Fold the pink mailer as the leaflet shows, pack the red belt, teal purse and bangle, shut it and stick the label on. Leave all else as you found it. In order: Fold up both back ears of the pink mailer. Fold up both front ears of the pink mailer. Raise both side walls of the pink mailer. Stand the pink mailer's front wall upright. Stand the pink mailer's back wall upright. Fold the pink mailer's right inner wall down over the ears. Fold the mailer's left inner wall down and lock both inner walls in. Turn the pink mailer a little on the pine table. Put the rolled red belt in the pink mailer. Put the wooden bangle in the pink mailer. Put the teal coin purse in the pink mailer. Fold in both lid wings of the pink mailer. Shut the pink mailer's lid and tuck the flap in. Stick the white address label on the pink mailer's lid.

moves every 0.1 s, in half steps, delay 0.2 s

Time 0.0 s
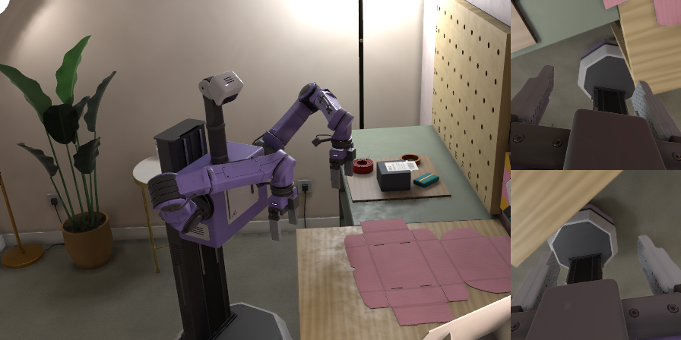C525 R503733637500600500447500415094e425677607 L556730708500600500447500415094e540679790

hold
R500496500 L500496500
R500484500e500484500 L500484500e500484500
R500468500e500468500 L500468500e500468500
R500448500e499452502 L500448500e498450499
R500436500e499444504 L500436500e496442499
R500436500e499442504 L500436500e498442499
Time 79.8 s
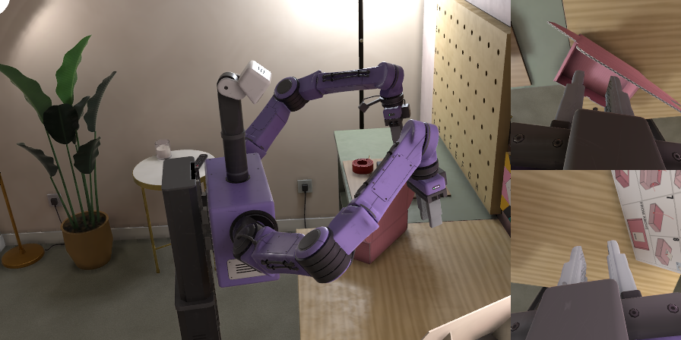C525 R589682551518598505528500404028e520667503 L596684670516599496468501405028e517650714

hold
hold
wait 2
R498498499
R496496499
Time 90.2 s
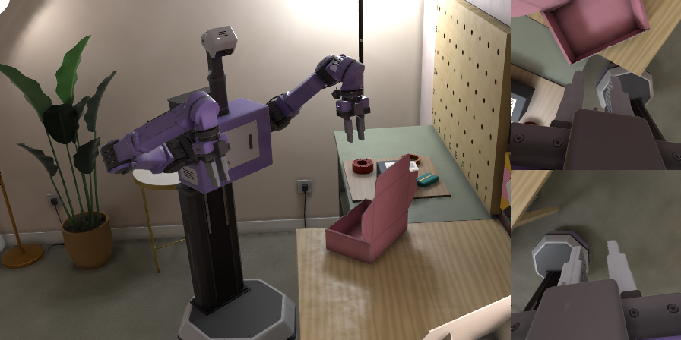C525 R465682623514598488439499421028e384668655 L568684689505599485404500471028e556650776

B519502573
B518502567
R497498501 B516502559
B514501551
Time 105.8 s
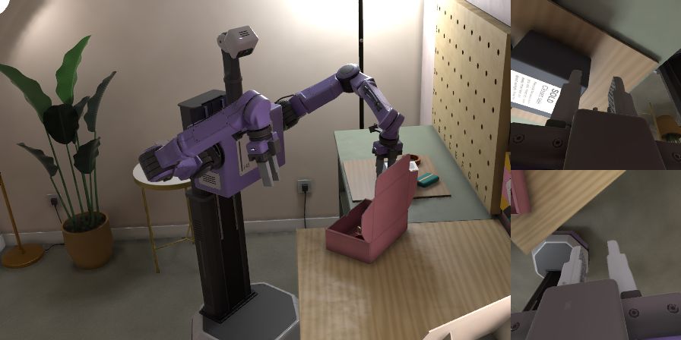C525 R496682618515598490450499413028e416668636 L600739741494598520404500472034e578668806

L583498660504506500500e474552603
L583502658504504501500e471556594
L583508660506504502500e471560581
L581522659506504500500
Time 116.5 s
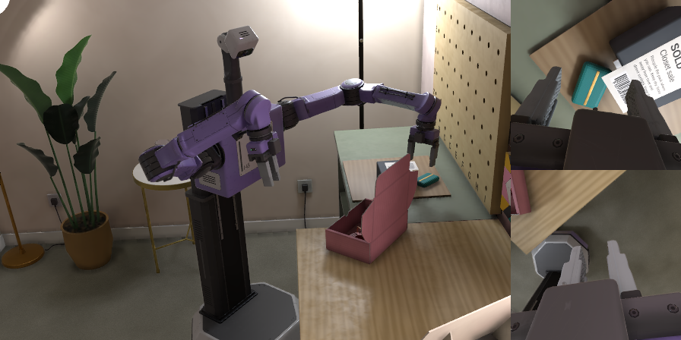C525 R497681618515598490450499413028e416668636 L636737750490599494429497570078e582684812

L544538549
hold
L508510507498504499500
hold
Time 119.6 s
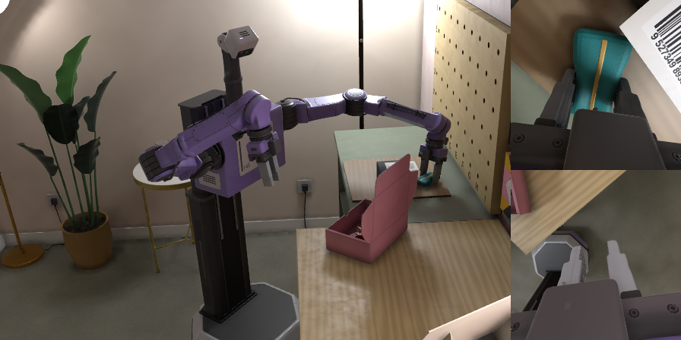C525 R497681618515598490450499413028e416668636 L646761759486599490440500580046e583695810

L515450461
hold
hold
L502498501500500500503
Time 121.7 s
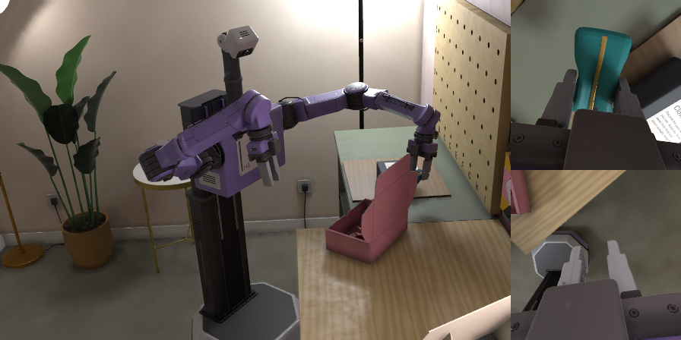C525 R497682618515598490450499413028e416668636 L623740724487599489438500578045e584684800

L383506387
L386508384
L390508379
L394508380499498502500
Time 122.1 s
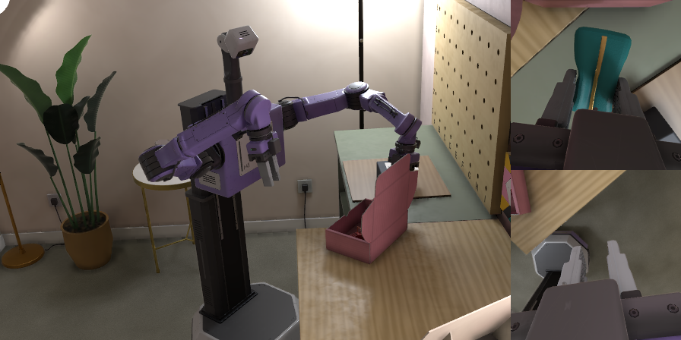C525 R497681618515598490450499413028e416668636 L606741709487599489437500578045e584682792

L406506392e477498408
L425504411
L451502443
L473500470
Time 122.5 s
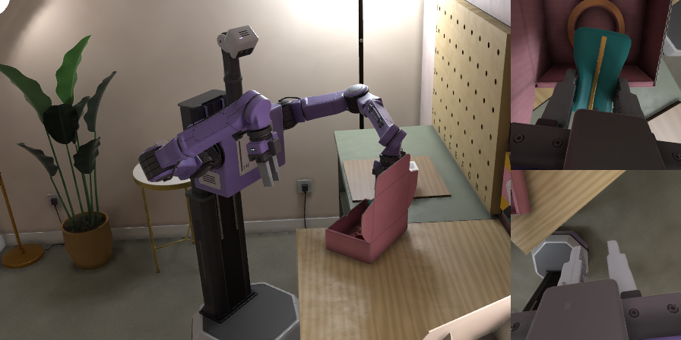C525 R497682618515598490450499413028e416668636 L589742691487599490436499577045e581680777

hold
L496500499498500499500
hold
L500500500
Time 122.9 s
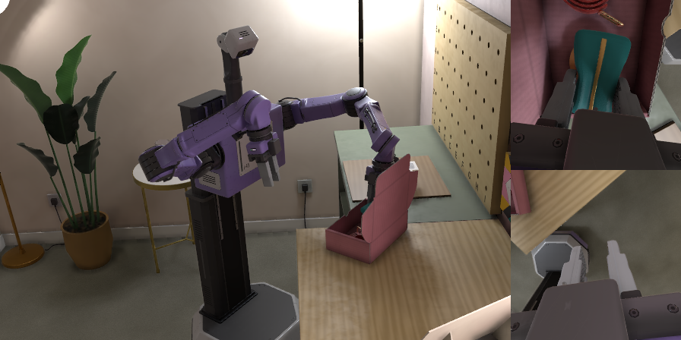C525 R496682618515598490450499413028e416668636 L581743681486599489436499577045e579681770

L500504500
L499524497
L497548497
L497568497
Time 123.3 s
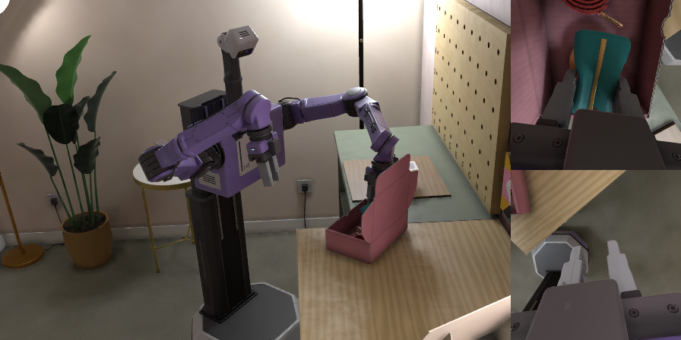C525 R497682618515598490450499413028e416668636 L581743681487599489436500577045e579681771

L499578497
L500570500e504534495
L500556500e503532497
L499534502
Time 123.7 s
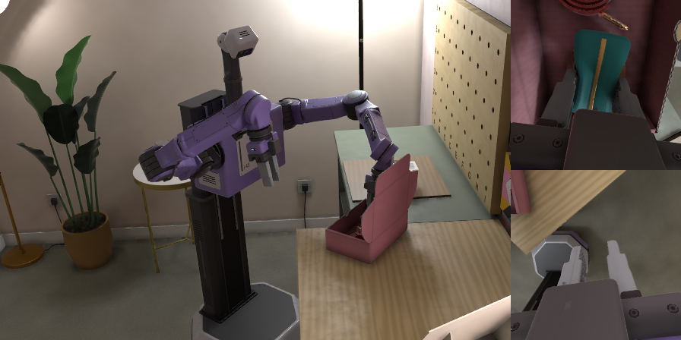C525 R497682618515598490450499413028e416668636 L580750681487599489436500577045e579684769

hold
hold
L500502500
hold
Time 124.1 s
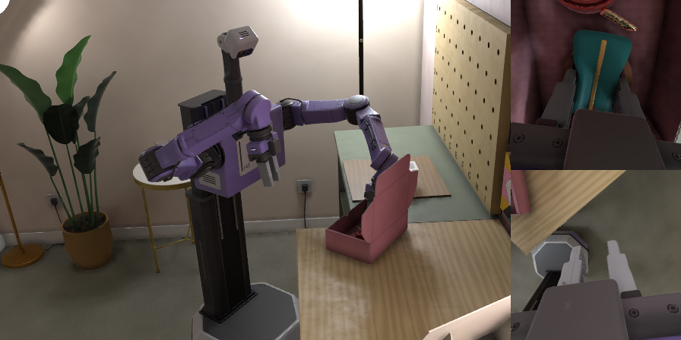C525 R497682618515598490450499413028e416668636 L580759681487598489436500577045e580688769

hold
L500498500500500500520
L500496500
L500488500
L500476500
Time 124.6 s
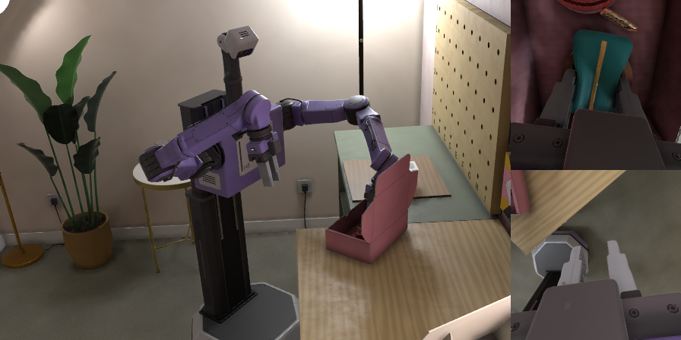C525 R497682618515598490450499413028e416668636 L580759681487598489436500577062e580688769

L500450500
L500426500
L500416500
L499424502
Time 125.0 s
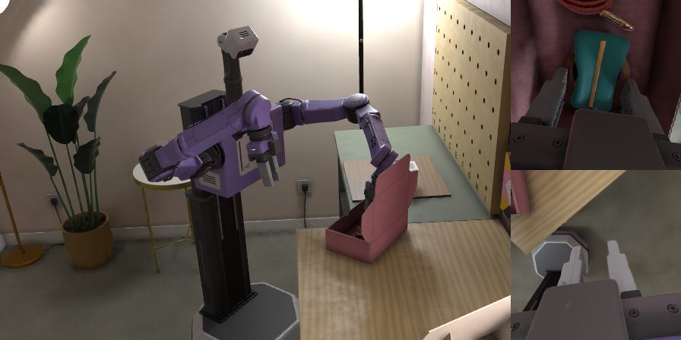C525 R497682618515598490450499413028e416668636 L580754681487598489436500577065e580687769

L499448502e499484504
Le500494500
hold
hold
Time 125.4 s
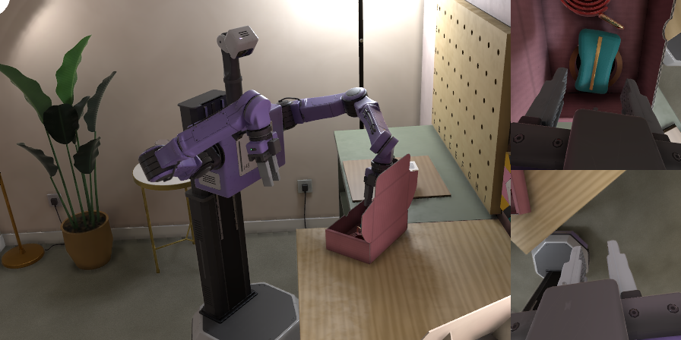C525 R496681618515598490450499413028e416668636 L580744681487598489436500577065e579681770

hold
hold
R530518516500472500510 L509472516500496500473
R563536530500442500500 L521442534500494500500
R599556548500412500500 L533408553500490500500
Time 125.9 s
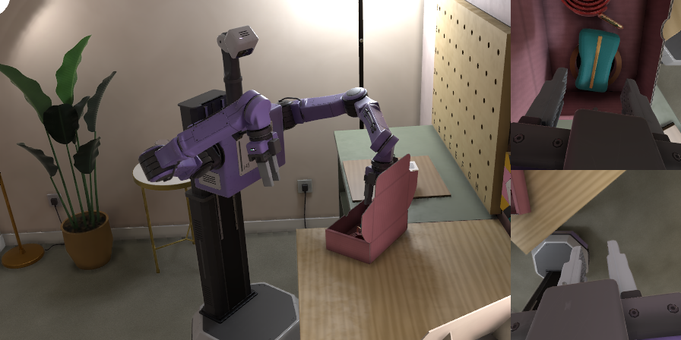C525 R497682618515598490450499413028e416668636 L580742681487598489436500577065e579681770

R620568561500392500500e586528477 L542388565500486500500e503452565
R631576567500382500500e605534478 L543378572500484500500e500452568
R635578566502378501500e620540483 L548376572500484500500e497454563
R643578552502382501500e637542494 L557386558500486500500e493460542
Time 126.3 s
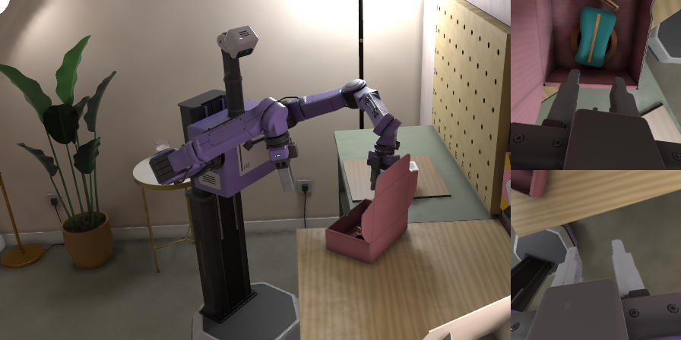C525 R511690625517598498494499400038e424670634 L585729689488599488431500573038e579675777

R652574534503390499500e653542509 L572402536502488501500e489468511
R662564502501410498500e667538527 L590434500501490503500e486486463
R664556475501430498500e678532550 L603464464501492503500e481504416
R647544457501450498500e670522571 L602488447500494500500e477518393
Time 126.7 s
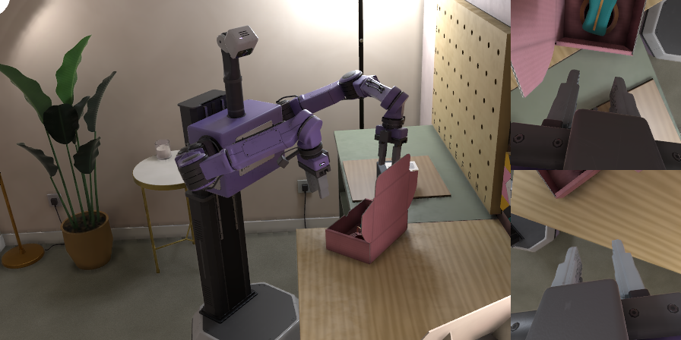C525 R533701632514599509553500415038e444676632 L594712697489598487426501567038e579669785

R621536456500466500500e652514584 L587500445e472526387
R578524470498480499500 L557502462
L529502481
L511502493501498498500
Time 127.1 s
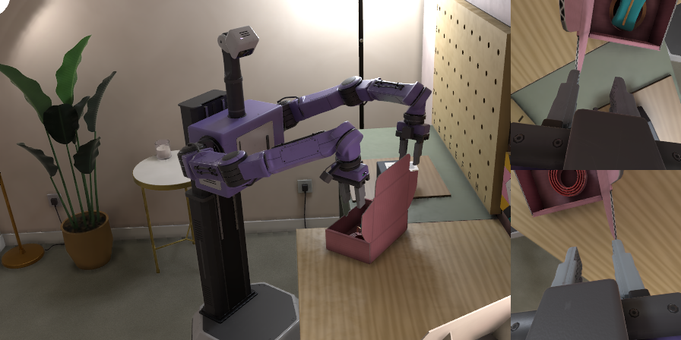C525 R556708626511598514575501434038e471680642 L610709690488598487424499565038e576670771

L501500498
hold
hold
hold
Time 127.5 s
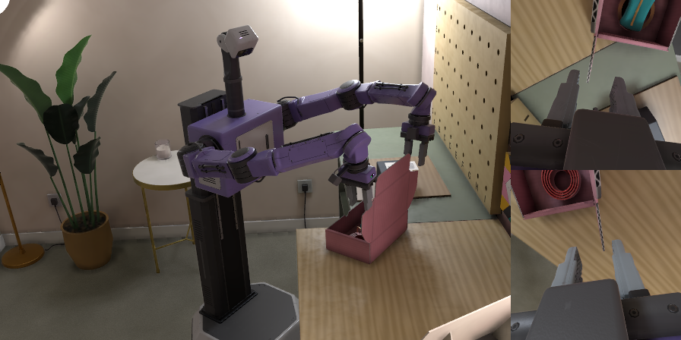C525 R559709625511599513577500436038e478680647 L612709688489598487424500564038e574672765

hold
hold
R500498500
R500498500
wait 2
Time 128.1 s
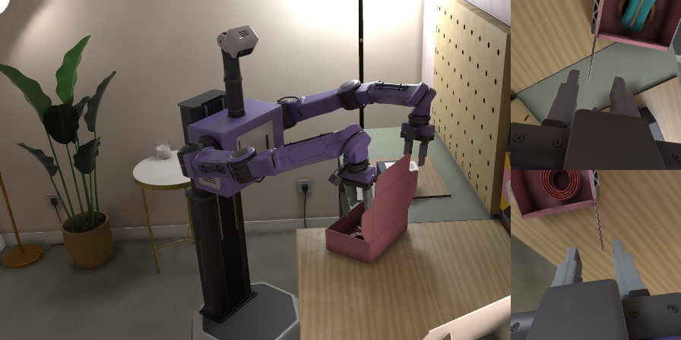C525 R559709625511599513576500435038e478680647 L612709688489599487423500564038e574672765

R502520505 L498520499
R503540508501502498500 L495540496
R507556511 L495556496500498500500
R507558509 L496556494
R505542508500502500500 L495540496
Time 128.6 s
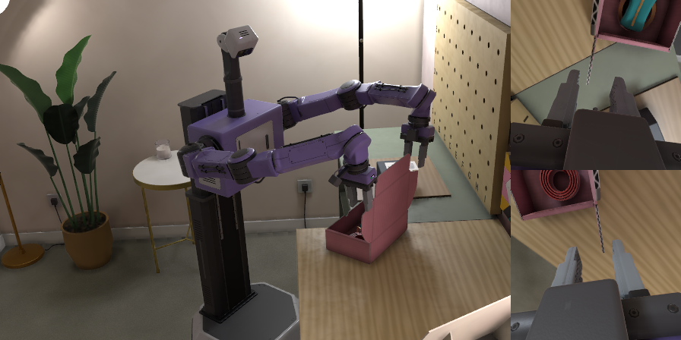C525 R559711626511599513576500435038e478681646 L612711688489599487423500564038e574672765

L496522499
hold
hold
hold
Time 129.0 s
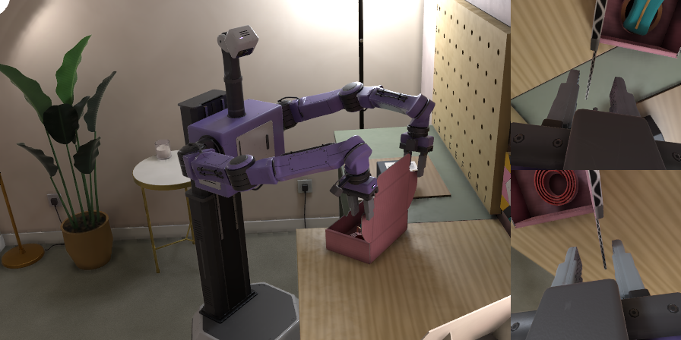C525 R560718627512598513576500435038e476684644 L611718687489599487423500564038e576674767

hold
hold
R500500500500500500462 L500500500500500500462
hold
hold
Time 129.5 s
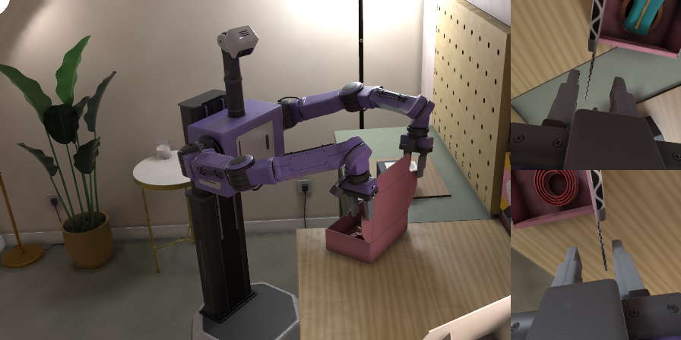C525 R560719627512598513575500434038e476684644 L611719688489599487423500564038e576674767

hold
hold
hold
hold
